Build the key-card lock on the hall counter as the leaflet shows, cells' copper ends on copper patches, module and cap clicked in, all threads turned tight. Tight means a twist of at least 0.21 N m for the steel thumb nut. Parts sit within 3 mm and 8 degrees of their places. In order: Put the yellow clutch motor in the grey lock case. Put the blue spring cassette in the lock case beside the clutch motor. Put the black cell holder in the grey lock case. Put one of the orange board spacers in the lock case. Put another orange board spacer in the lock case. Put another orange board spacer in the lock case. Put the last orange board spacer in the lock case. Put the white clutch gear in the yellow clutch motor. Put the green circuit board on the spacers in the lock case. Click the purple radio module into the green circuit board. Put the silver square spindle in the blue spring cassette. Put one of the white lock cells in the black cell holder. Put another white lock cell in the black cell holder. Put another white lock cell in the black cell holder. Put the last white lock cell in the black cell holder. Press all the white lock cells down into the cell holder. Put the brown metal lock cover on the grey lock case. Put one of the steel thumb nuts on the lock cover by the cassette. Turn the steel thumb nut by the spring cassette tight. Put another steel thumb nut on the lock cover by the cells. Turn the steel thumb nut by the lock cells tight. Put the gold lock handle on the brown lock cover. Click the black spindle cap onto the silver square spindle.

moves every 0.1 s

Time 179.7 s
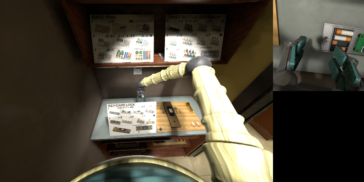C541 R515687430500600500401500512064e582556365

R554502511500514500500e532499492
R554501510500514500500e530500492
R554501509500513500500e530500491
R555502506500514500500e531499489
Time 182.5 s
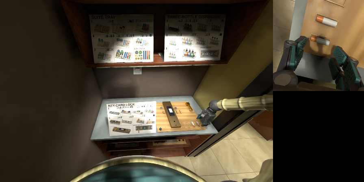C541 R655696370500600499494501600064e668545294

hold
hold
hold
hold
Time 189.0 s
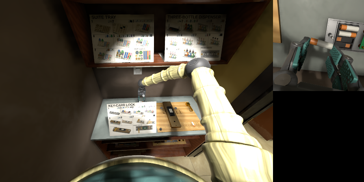C541 R511688433500600499400500509049e582558366

R450504498500488501500e468511507
R455509498500489501500e469513506
R470517498501493500500e477516505
R486520499501497500500
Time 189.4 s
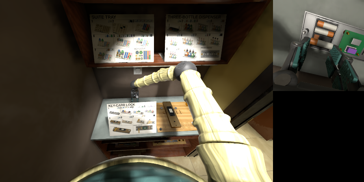C541 R495694432501600500400500495049e569564368

R497513500
R500504499
hold
hold
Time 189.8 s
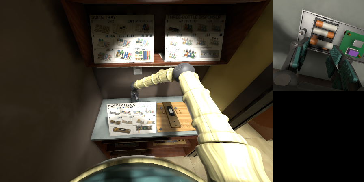C541 R494696432500600500400500495049e567566369

R500500500
R500502500
R500503499
R499504499
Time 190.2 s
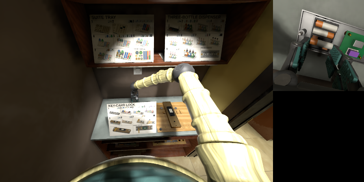C541 R494697432500600500400500495049e567567369

R499504499
R499505499
R500505500
R500505500
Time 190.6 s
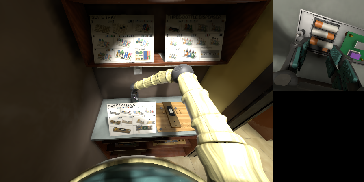C541 R494699432500600500400500495049e566568369

R500505500
R500505500
R500504500
R500504500
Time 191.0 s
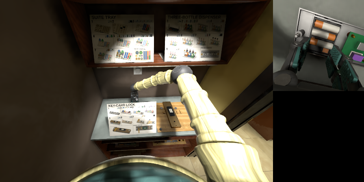C541 R494701432500600500400500495049e566570369

R500504499
R500503499
hold
hold
R500500500
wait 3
R500500500500500500510
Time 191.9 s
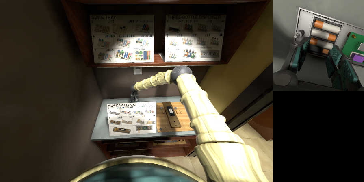C541 R494702432500600500400500495049e565570369

R500500500500500500506
hold
hold
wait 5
R500500499
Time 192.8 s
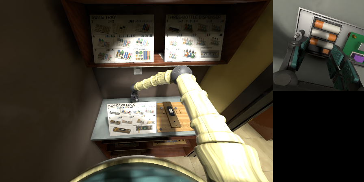C541 R494702432500600500400500495055e565570369

hold
R500500500
hold
R500499500
R500490500
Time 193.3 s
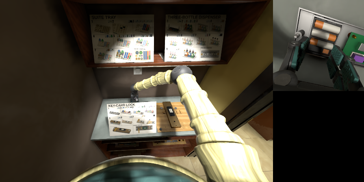C541 R494702432500600500400500495055e566570369

R501477499
R509467500500498500500
R520463501500495500509e524476495
R534474502500490500500e534485494
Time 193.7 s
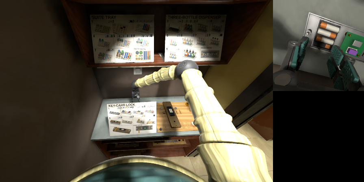C541 R499689432500600500400500492057e572560368

R547491503499487500500e539495493
R554501504499485500500e541501492
R554503504500485500500e540502491
R553502501500485500500e541503489
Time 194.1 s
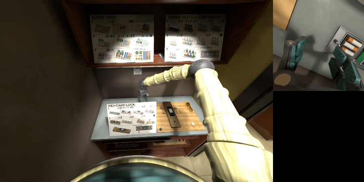C541 R520688434500600500404500471064e589559364

R553501499500485500500e541504488
R553501495500484500500e540501486
R553502491500484499500e539498484
R551502486500484499500e540498482
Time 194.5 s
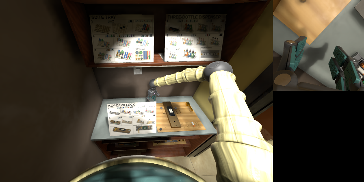C541 R544688432500600500414500448064e607560358

R549501481500485500500e542498479
R547501474500485500500e540496478
R545502470499485500500e540495475
R543501469499485500500e540496473
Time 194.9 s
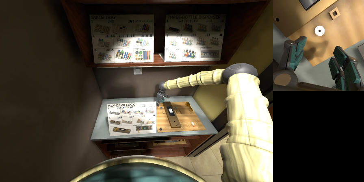C541 R565689422499600500429499430064e625558348

R542501468500485499500e538496472
R542501467500485499500e537495470
R542501467500485500500e537498468
R542502466499485500500e537501466
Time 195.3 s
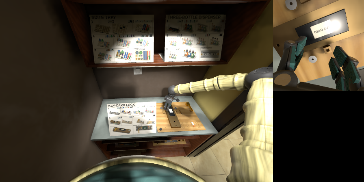C541 R584690408500600500447500415064e643556334

R542501467499485500500e535500464
R542502467499485500500e534501462
R542501467500486499500e533502460
R542501467500486499500e532506459
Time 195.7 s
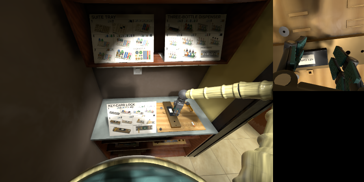C541 R602690393500600500467500405064e658557317

R542501467499485500500
R542501467499485500500
R542502467500485499500
R542502467500485499500e526514450
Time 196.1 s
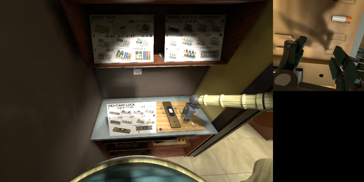C541 R621691379500600500490500401064e671560297

R539503468500486500500e524519449
R529509477500490500500e515515466
R516516487499494499500e505508489
R506513496e500503501
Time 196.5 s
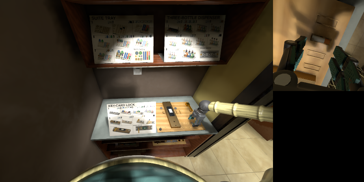C541 R634696369499600500506500400064e677567283

R500505500e499501503
Re500499500
hold
hold
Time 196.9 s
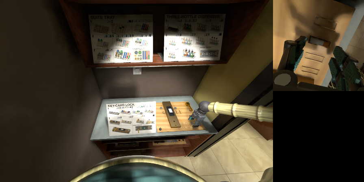C541 R634696369500600500506500400064e676567283

R498500500500500500500
hold
hold
R501501500
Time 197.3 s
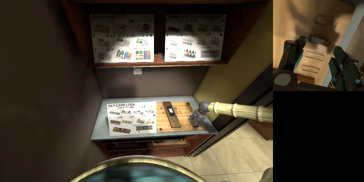C541 R635696368500600500506500400064e678567282

hold
hold
R498499500
hold
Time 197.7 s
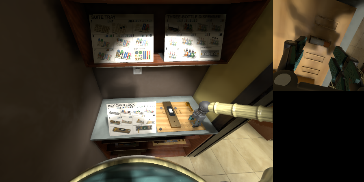C541 R634697369500600500506500400064e677567283

R498501500
R498508500501501500500
R498513500
R499513500
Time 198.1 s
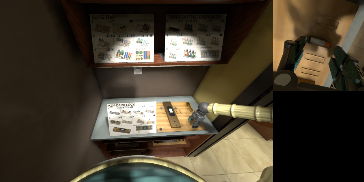C541 R634700369500600500505500400064e677567285

R499510500
R499505500
hold
hold
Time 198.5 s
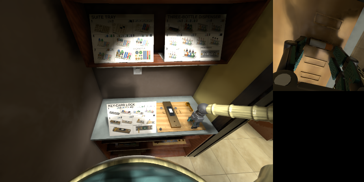C541 R634703369500600500506500400064e676567287

hold
hold
hold
R500498499
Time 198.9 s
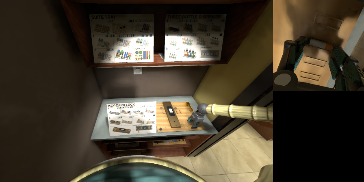C541 R634703369500600500505500400064e676567287

hold
hold
hold
R499500500500500500476
